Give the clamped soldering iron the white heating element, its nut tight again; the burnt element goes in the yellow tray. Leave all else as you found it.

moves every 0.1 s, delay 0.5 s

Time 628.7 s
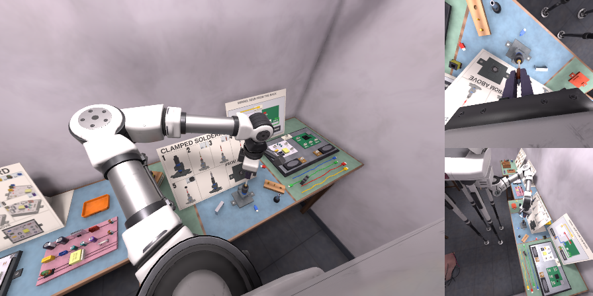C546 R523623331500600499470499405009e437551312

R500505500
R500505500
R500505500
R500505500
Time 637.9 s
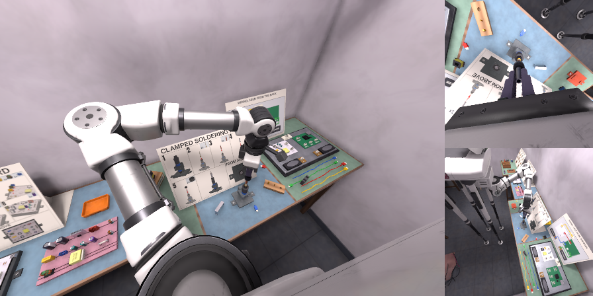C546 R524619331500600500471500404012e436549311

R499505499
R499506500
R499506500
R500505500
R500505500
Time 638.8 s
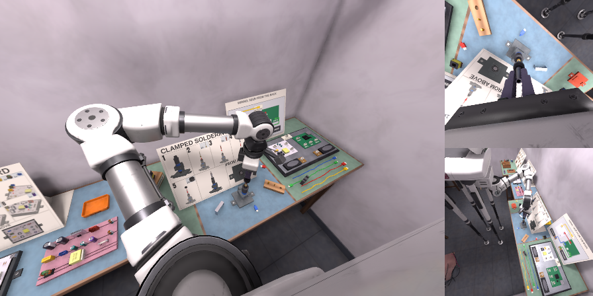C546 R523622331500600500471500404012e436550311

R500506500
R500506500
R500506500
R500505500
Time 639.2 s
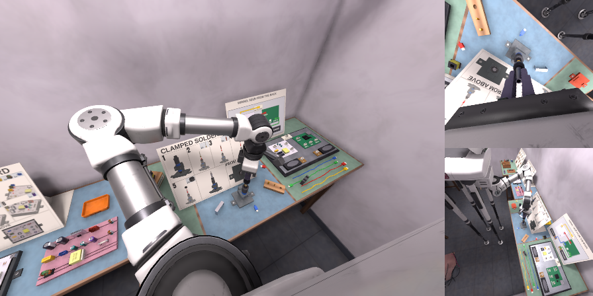C546 R523624331500600500471500404012e436551311

R500505500
R500505500
R500506500
R500506500
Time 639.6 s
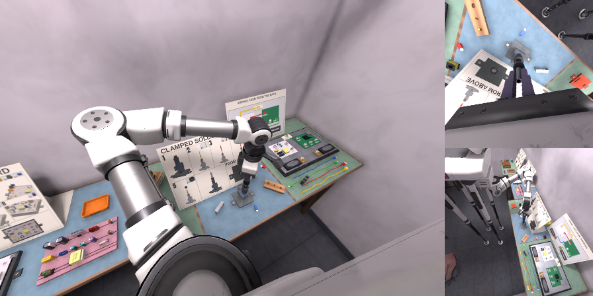C546 R523627331500600500471500404012e436552312

R500506500
R500505500e499507502
R500505500e500506502
R500506500
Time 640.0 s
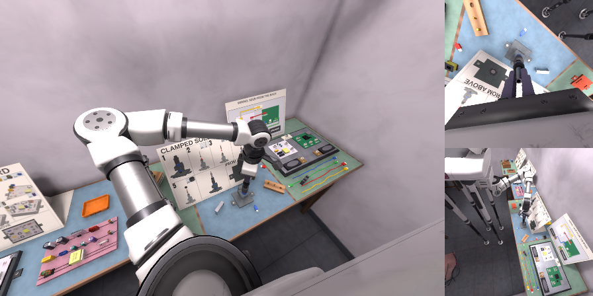C546 R523629331500600500471500404012e436553312

R499506500
R500504500500500500522
R500502500
hold
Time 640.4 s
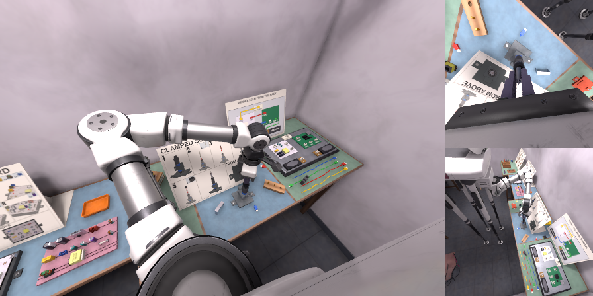C546 R523631331500600500471500404012e436555313

R500500500
hold
hold
hold
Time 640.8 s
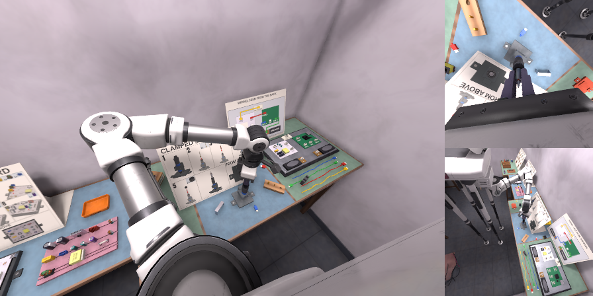C546 R523633331500600500471500404012e437556314

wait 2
R500506500500500500504
R501512500
R501515501
R501513501500501500466
R501508500500506500500
R501503500500515500500
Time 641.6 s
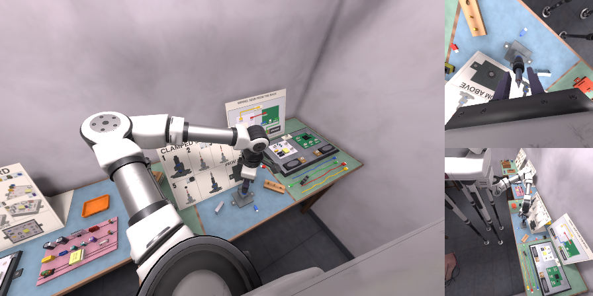C546 R523633331500600500471500404034e437556314

R500501500500533500500
R500500500500551500500
R500500502500560500500
R501501502500562500500
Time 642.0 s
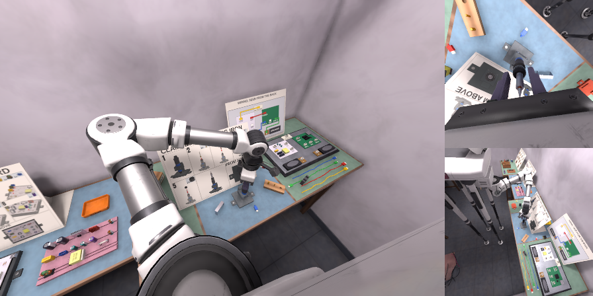C546 R524638331500600500470500405038e437559315

R501501502500562500500
R501502502499562500500
R501502502499561500500e500510502
R502502502500561499500
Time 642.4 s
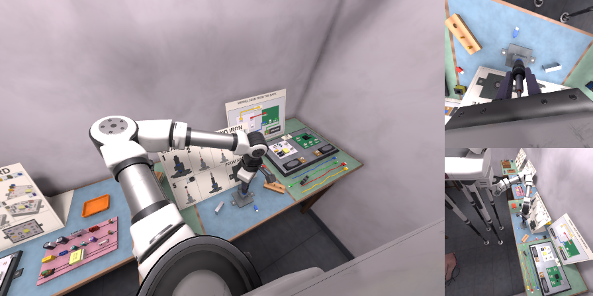C546 R524639331500600499425499434026e437561316

R502502502500562499500
R502502502500562499500
R502502501499562499500
R503502501499562499500
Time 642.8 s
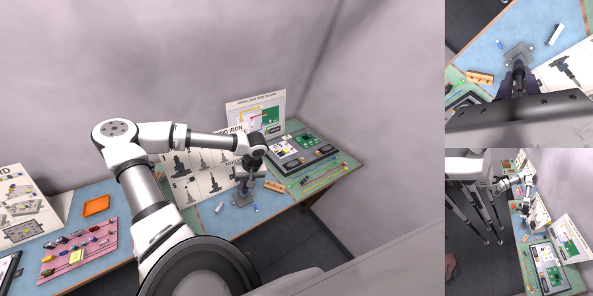C546 R524639331499600499400499505026e437562316

R503502501499562499500
R503502500499562499500
R503502500498562499500
R503502500498562499500
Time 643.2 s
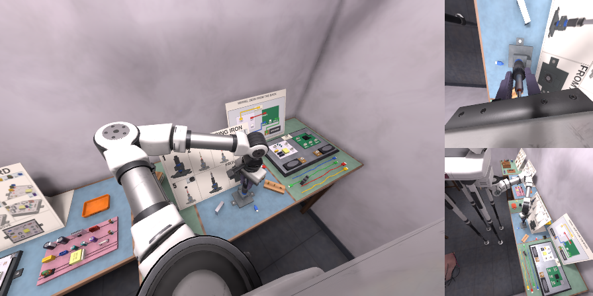C546 R523639331499600500439500580026e437565316

R502502500498562500500e498510501
R502502499499562500500
R502502499499562500500
R502502499499562500500
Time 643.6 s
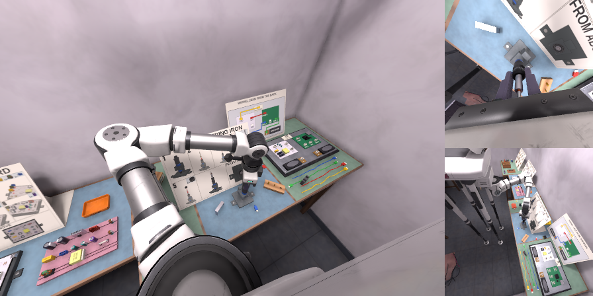C546 R523639331499600501533500594026e436566316

R502502499498562500500
R501502499498562500500
R501502499499562500500
R501502499499560500512
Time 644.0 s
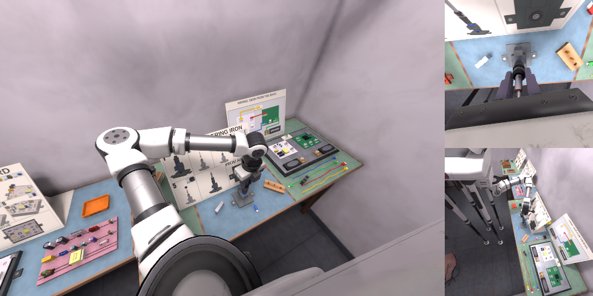C546 R523639331500600500589500545026e436568316

R501502499499550500500
R500502500499536500500
R500501500499514500500
R500499500500493500500
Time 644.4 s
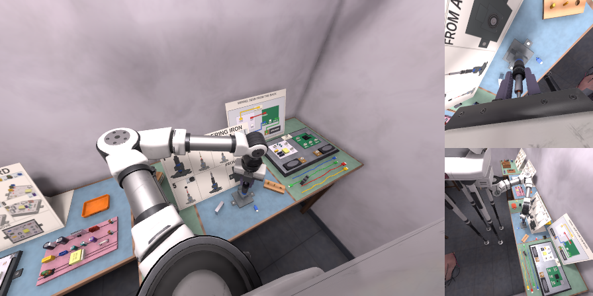C546 R524640331500600500592500460026e436569316

R501498499500468500500
R500499499501449500500e500501500
R500500500501440500500
R500501500501439500500
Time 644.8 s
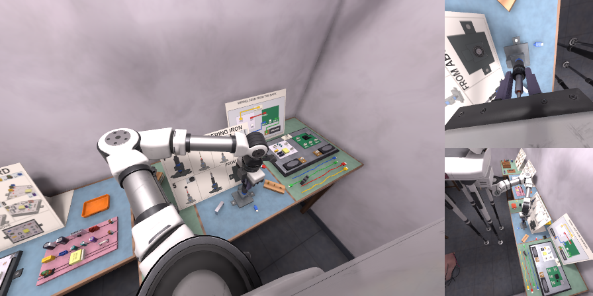C546 R524640331500600500543500410034e436570316

R500500500500438500500
R501500500500438500500
R501500500501438500500
R500500500501438500500
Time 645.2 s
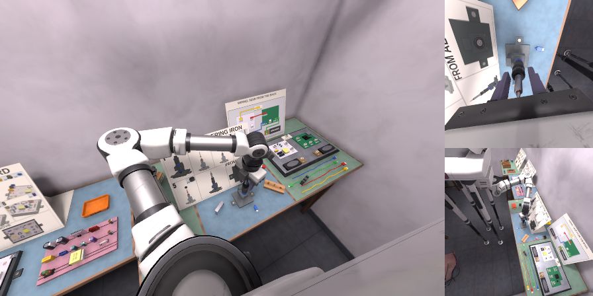C546 R524639331499600500573500432038e436569316

R500500500501438500500
R500500500501438500500
R501500500501438500500
R500500500500439499500
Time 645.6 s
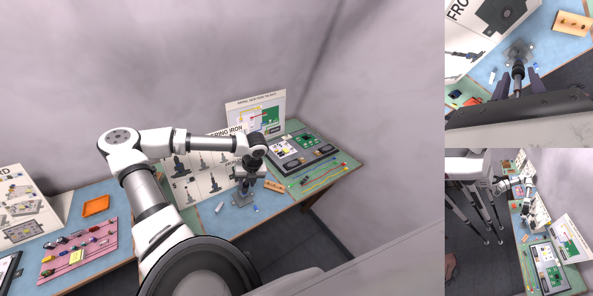C546 R524640331499600499599501512038e436568316

R500500500500439499500e500500499
R500500501501438500500
R500500501501438500500
R500500501501438500500
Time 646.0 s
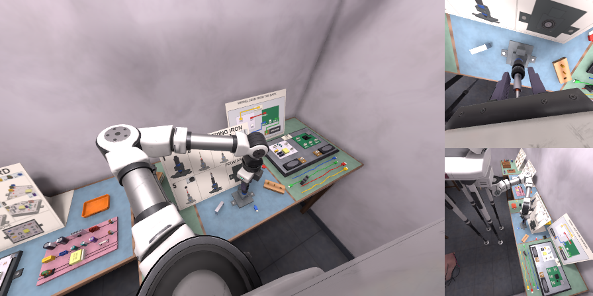C546 R524640331499600500554501584038e437566316

R500500500500438500500
R500500500500438500500
R499500500500438500500e500497499
R499500500501438500500
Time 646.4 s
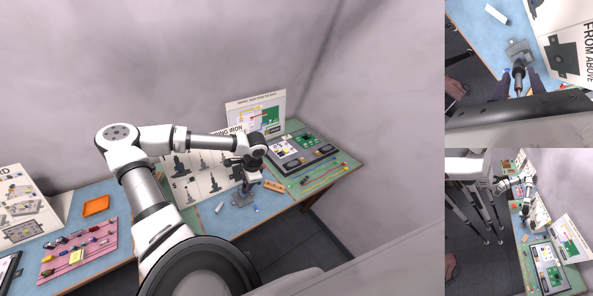C546 R524640331500600499470501595038e437565316

R500500500501438500500
R500500500501439500500
R500500500500439500500
R500500500500440500500
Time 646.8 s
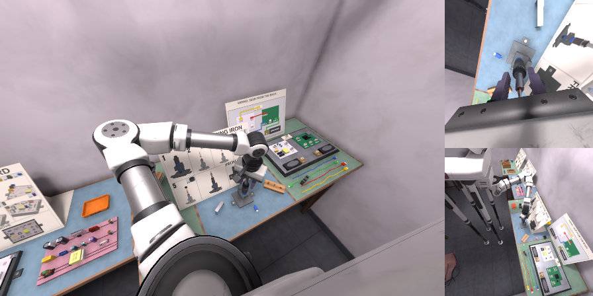C546 R524640331500600499407500537038e437563316

R500500500500450500500e501497500
R500500500500464500500
R499500500500480500500
hold
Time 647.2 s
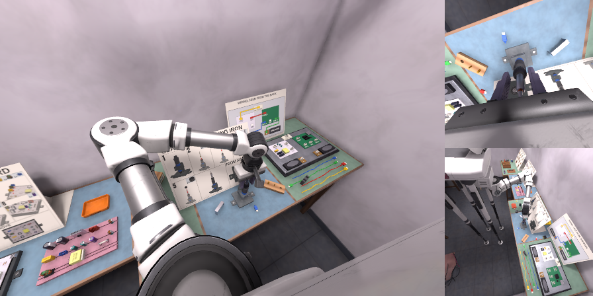C546 R524639331500600500412500452038e437560315

hold
hold
R500500500500506500462
R500500500500515500500
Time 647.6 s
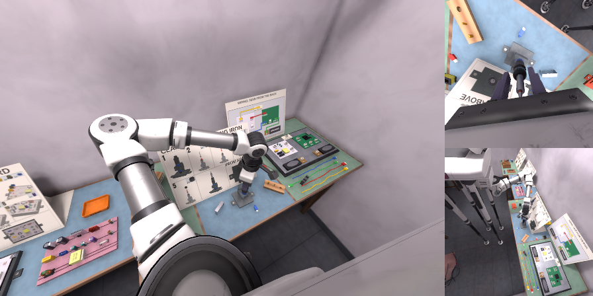C546 R524640331500600499464500407038e438559315

R501500500500534500500
R501500500500551500500
R500500500500559500500
R501500502500561500500
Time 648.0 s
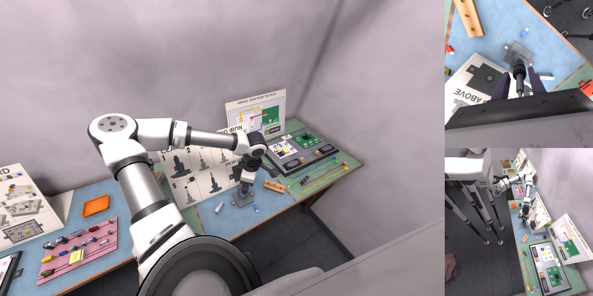C546 R524640331500600499470500404038e438558315

R501500502500562500500
R501500502500562499500e497510500
R502500502499562499500
R502500502499562500500
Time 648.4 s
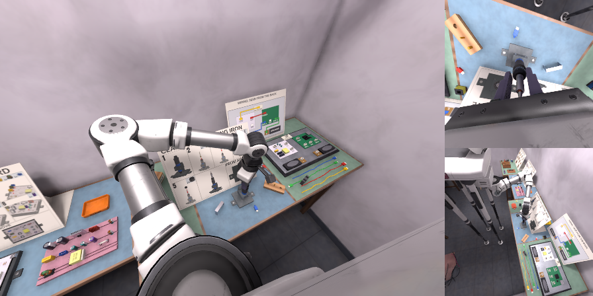C546 R524640331500600499432499426026e438559316

R502500502500562499500
R502500502500562499500
R503500501500562499500
R503500501499562499500
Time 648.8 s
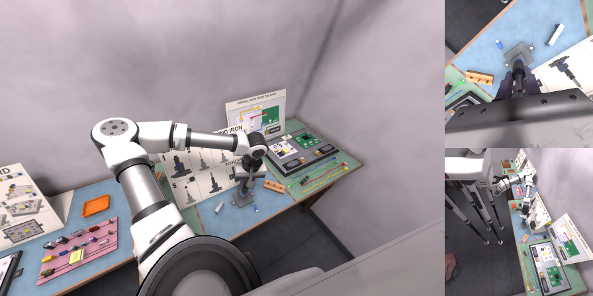C546 R524640331499600500400499504026e437562316

R503500501499562499500
R503500501498562499500
R503500500498562499500
R503500500498562499500e497508500
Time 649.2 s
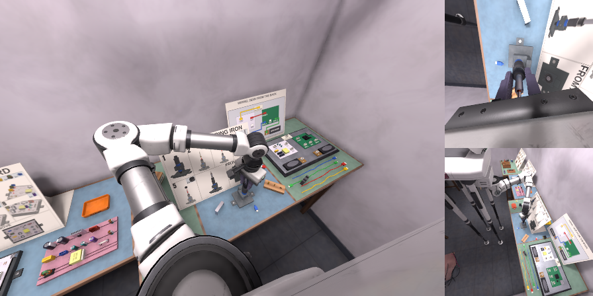C546 R523640331499600500440500580026e437564316

R502500500499562499500
R502500500499562499500
R502500500499562500500
R502500499499562500500
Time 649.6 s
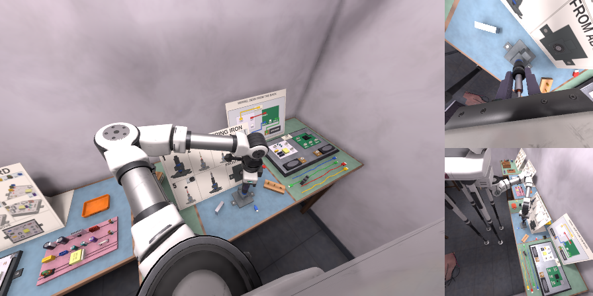C546 R523640331499600500523500597026e437565316

R502500499499562500500
R501500499499562500500
R501500500499562500500
R501500500499560500512e500507501
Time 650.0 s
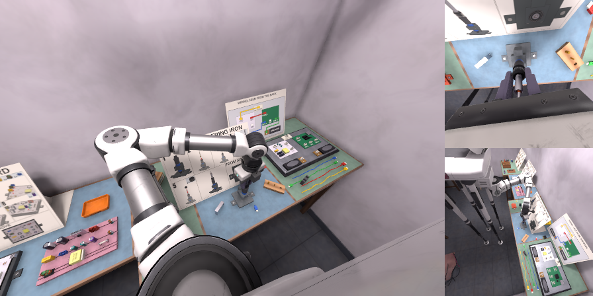C546 R523640331500600500590500544026e436567316

R501500500499549500500
R501500500499535500500
R500500500500514500500
R500500500500493500500
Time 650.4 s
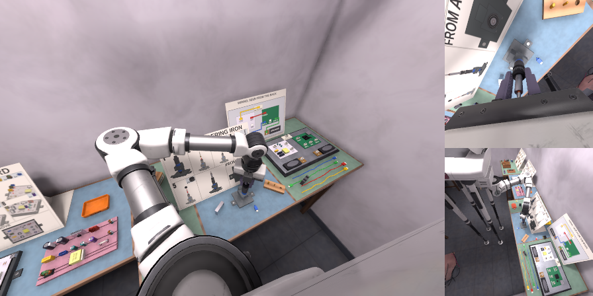C546 R524640331500600500591500459026e435568316

R500500500500468500500
R500500500500449500500
R500500500501440500500
R500500499501439500500
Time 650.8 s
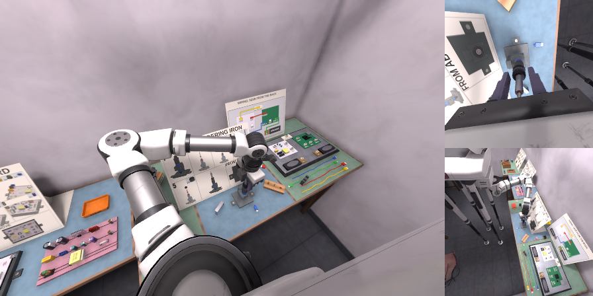C546 R524640331500600499544500410038e435570316

R500500499500438500500
R500500500500438500500e500500500
R501500500500438500500
R501500500500438500500
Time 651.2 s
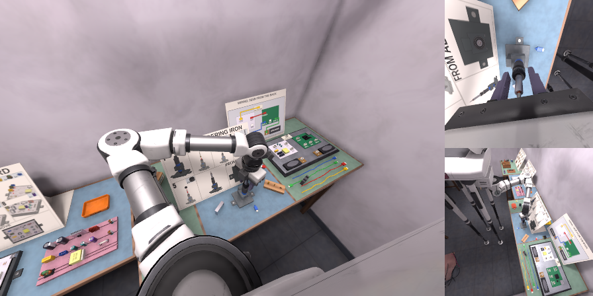C546 R524640331500600499573500432038e436570316

R500500500501438500500
R500500500501439500500
R501500500501439500500
R501500501500438500500e501499501
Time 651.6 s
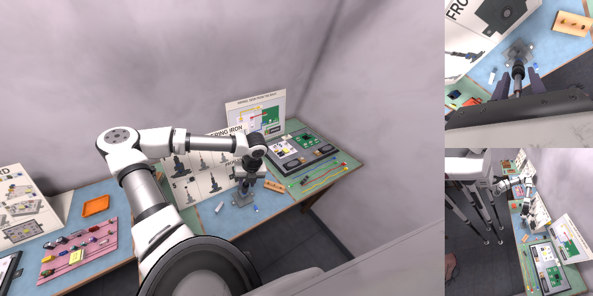C546 R524640331500600500599500512038e436568316

R500500501500438500500
R499500500500438500500
R499500500501438500500
R500500500501438500500
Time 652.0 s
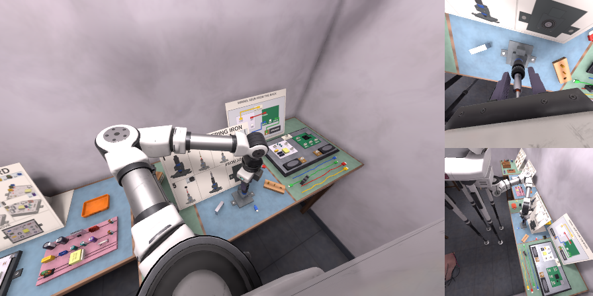C546 R524640331500600500554500584038e436566316

R500500501501438500500
R500500501500438500500
R500500500500438500500e501498500
R500500500501439500500
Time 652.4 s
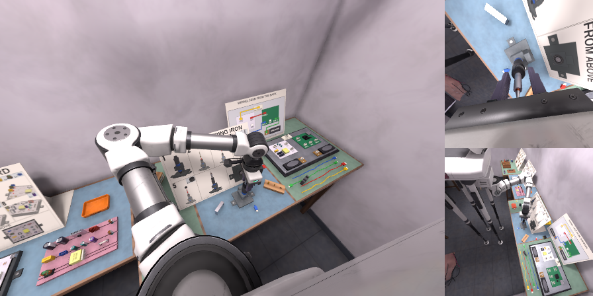C546 R524640331500600499459501591038e437565316

R500500500501439500500
R499500500500438500500
R500500500500438500500
R500500500501440500500
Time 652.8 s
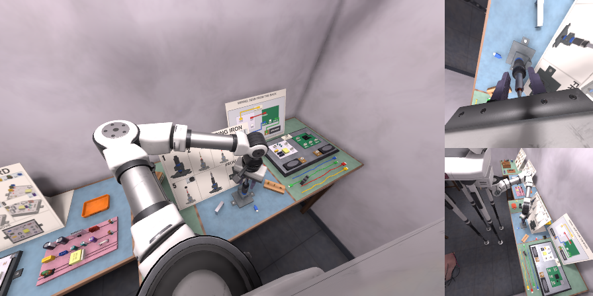C546 R524640331500600499407500537038e437563316

R500500500501451500500e502497500
R499500500500464500462
R499500500500480500500
R500500500500492500500
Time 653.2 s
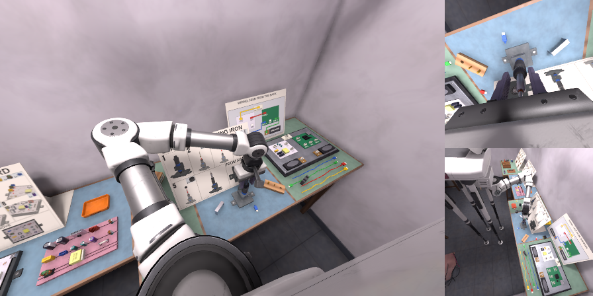C546 R524640331500600499412500452038e437561316

hold
hold
hold
hold
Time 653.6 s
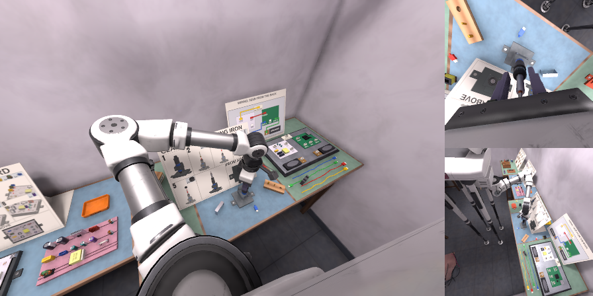C546 R524640331500600500464500407038e437559315

hold
R500500502500506500500
R500500502500516500500
R501500502500534500500
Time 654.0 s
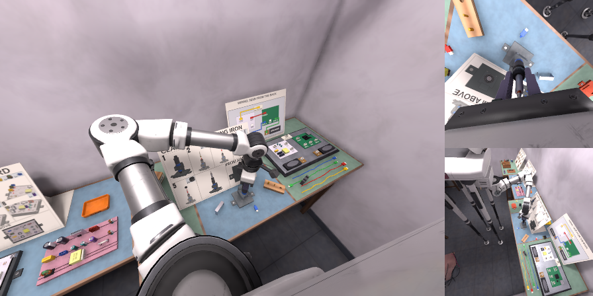C546 R524640331500600499471499404026e438559315

R501500502500551500500
R501500502500560500500
R501500502500563500500
R501500502499563500500
R501500502499563500500
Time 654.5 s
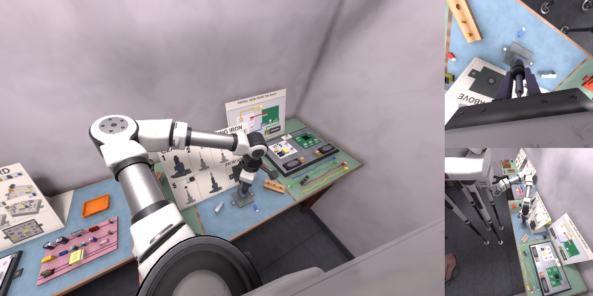C546 R524640331500600499457499410026e438559316

R502500502500563500500
R502500502500563500500e500509502
R502500502500563499500
R502500502499563499500
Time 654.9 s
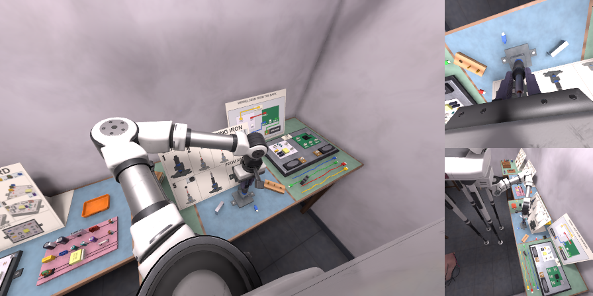C546 R524640331500600500404500471026e437561316

R503500502499563499500
R503500501499563499500
R503500501499563499500
R503500501499563499500
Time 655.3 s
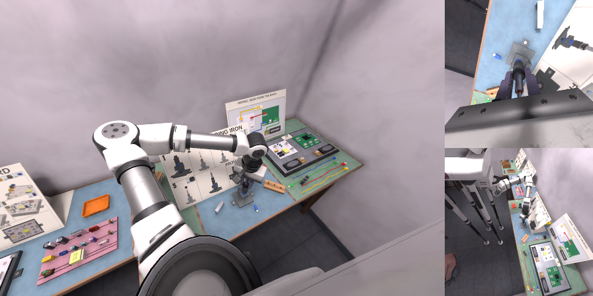C546 R524640331499600499417500555026e437564316

R503500501499563499500
R503500500498563499500
R502500500498563499500
R502500500498563499500
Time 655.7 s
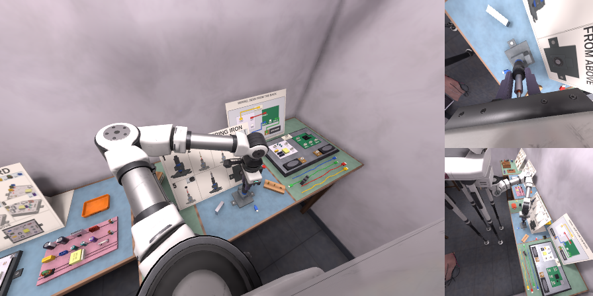C546 R523640331499600500489500599026e437565316

R502500500499563500500
R502500500499563500500
R502500500499563500500e499507501
R501500500499563500500
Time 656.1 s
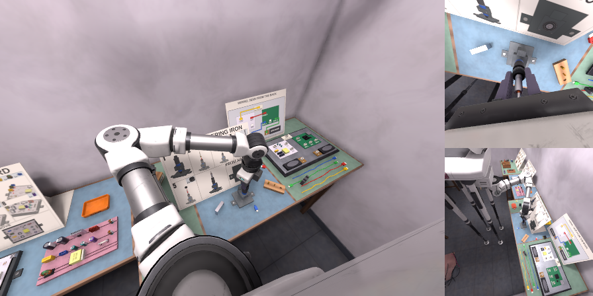C546 R523640331499600500577500564026e436567316

R501500500499563500500
R501500500499561500512
R501500500499550500500
R501500500499536500500
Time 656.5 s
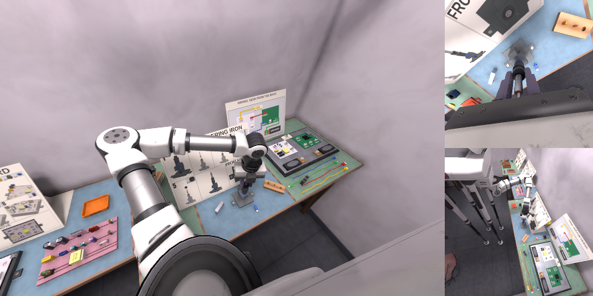C546 R524640331500600500600500492026e436568316

R501500500500514500500
R500500500500493500500
R500500500500468500500
R500500500500449500500
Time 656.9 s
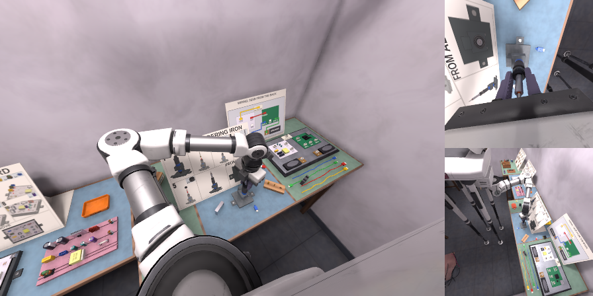C546 R524640331500600500559500419026e436570316

R500500500500440500500
R500500500501439500500e500501500
R500500500501438500500
R501500499501438500500
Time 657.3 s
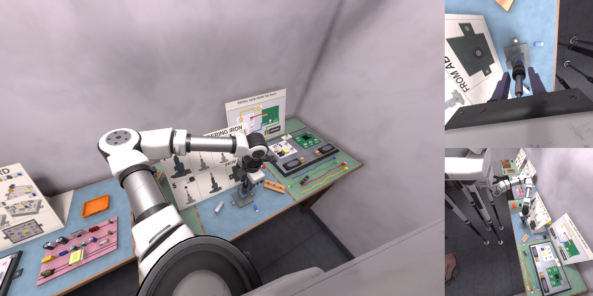C546 R524640331500600500550500413038e436570316

R500500500500438500500
R500500500500438500500
R500500500501438500500
R501500500501438500500
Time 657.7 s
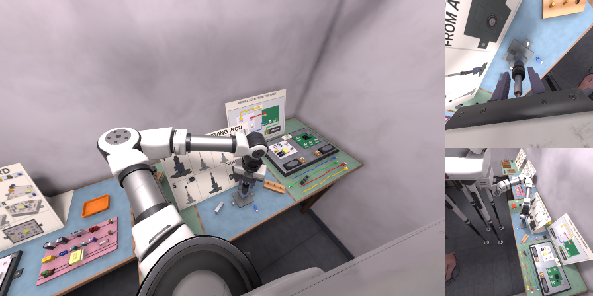C546 R524640331500600500598500479038e436569316

R501500500501439500500
R500500500500439500500
R500500500501438500500e500500500
R500500501501438500500
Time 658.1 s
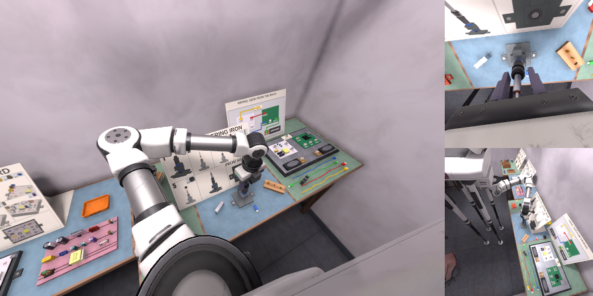C546 R524640331499600499578501563038e436568316

R500500501501438500500
R500500501500438500500
R500500500501438500500
R499500500501438500500
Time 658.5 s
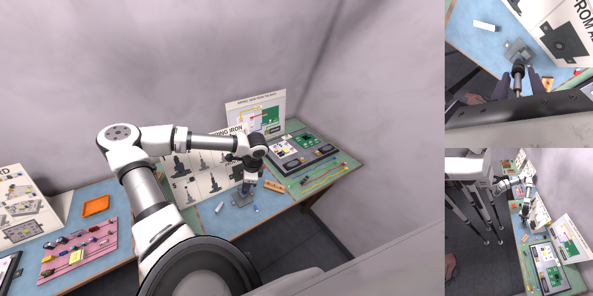C546 R524640331500600499502501600038e437566316

R499500500501438500500
R499500500501438500500
R500500500501439500500e500498500
R500500500500439500500
